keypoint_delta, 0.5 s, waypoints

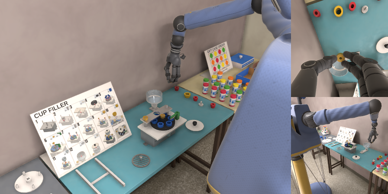R 145 763 1482, -14 99 0, 46 6 -89, 14, tips 0 -18 176, 15 20 178, -15 16 177. Base. Camera 961, -1 52 86, 100 1 0

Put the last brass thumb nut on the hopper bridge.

R475499364505501459509499499t500516493i500486495m500487495
